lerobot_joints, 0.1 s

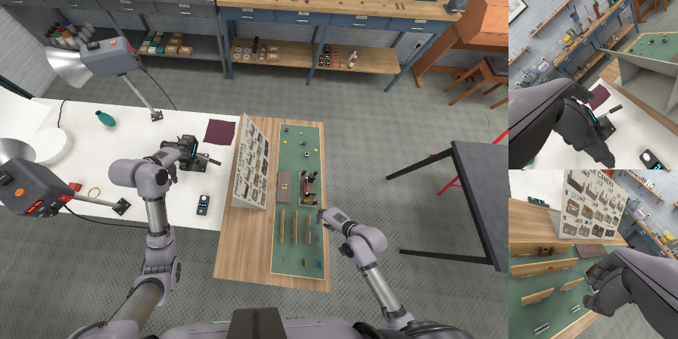R joints -39 30 124 35 -47 -19, 259 -315 141, -3 0 -100, 87 50 -2, 19, tips 15 29 124, 22 62 125, 5 63 124, -11 40 66, -27 38 59. L joints 8 10 122 21 -94 -10, 480 270 319, 0 0 -100, -94 34 0, 96, tips 15 12 123, 26 -105 124, 5 -106 125, -16 -106 122, -40 -102 103. Torso joints 732. Base. Head -3 69. Camera 216 -3 939, 36 -2 -93, -5 -100 0
{"right_j1.pos": -39.5, "right_j2.pos": 30.0, "right_j3.pos": 124.0, "right_j4.pos": 34.8, "right_j5.pos": -47.0, "right_j6.pos": -18.6, "right_grip.pos": 20, "right_thumb_x.pos": 15.4, "right_thumb_y.pos": 28.7, "right_thumb_z.pos": 123.5, "right_index_x.pos": 21.8, "right_index_y.pos": 62.4, "right_index_z.pos": 125.0, "right_middle_x.pos": 5.0, "right_middle_y.pos": 62.8, "right_middle_z.pos": 124.5, "right_ring_x.pos": -11.3, "right_ring_y.pos": 40.3, "right_ring_z.pos": 65.6, "right_little_x.pos": -27.1, "right_little_y.pos": 37.7, "right_little_z.pos": 58.9, "left_j1.pos": 8.5, "left_j2.pos": 10.0, "left_j3.pos": 122.3, "left_j4.pos": 20.7, "left_j5.pos": -93.7, "left_j6.pos": -10.0, "left_grip.pos": 100, "left_thumb_x.pos": 15.0, "left_thumb_y.pos": 12.0, "left_thumb_z.pos": 123.1, "left_index_x.pos": 25.9, "left_index_y.pos": -105.4, "left_index_z.pos": 124.4, "left_middle_x.pos": 5.0, "left_middle_y.pos": -106.2, "left_middle_z.pos": 125.3, "left_ring_x.pos": -16.1, "left_ring_y.pos": -106.3, "left_ring_z.pos": 121.7, "left_little_x.pos": -39.7, "left_little_y.pos": -102.0, "left_little_z.pos": 103.2, "t1.pos": 732.2, "forward.pos": 0.0, "left.pos": 0.0, "turn_left.pos": 0.0, "pan.pos": -2.8, "tilt.pos": 68.7}

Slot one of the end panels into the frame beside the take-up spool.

{"right_j1.pos": -35.4, "right_j2.pos": 34.5, "right_j3.pos": 122.3, "right_j4.pos": 51.3, "right_j5.pos": -52.1, "right_j6.pos": -38.2, "right_grip.pos": 17, "right_thumb_x.pos": 15.4, "right_thumb_y.pos": 32.7, "right_thumb_z.pos": 123.5, "right_index_x.pos": 21.8, "right_index_y.pos": 61.5, "right_index_z.pos": 125.0, "right_middle_x.pos": 5.0, "right_middle_y.pos": 60.8, "right_middle_z.pos": 124.5, "right_ring_x.pos": -11.3, "right_ring_y.pos": 40.3, "right_ring_z.pos": 65.1, "right_little_x.pos": -27.0, "right_little_y.pos": 37.6, "right_little_z.pos": 58.5, "left_j1.pos": 8.5, "left_j2.pos": 10.1, "left_j3.pos": 122.3, "left_j4.pos": 20.8, "left_j5.pos": -93.7, "left_j6.pos": -10.0, "left_grip.pos": 100, "left_thumb_x.pos": 15.0, "left_thumb_y.pos": 11.9, "left_thumb_z.pos": 123.1, "left_index_x.pos": 25.9, "left_index_y.pos": -105.4, "left_index_z.pos": 124.4, "left_middle_x.pos": 5.0, "left_middle_y.pos": -106.2, "left_middle_z.pos": 125.3, "left_ring_x.pos": -16.1, "left_ring_y.pos": -106.3, "left_ring_z.pos": 121.7, "left_little_x.pos": -39.7, "left_little_y.pos": -102.0, "left_little_z.pos": 103.2, "t1.pos": 732.2, "forward.pos": 0.0, "left.pos": 0.0, "turn_left.pos": 0.0, "pan.pos": -2.9, "tilt.pos": 68.7}
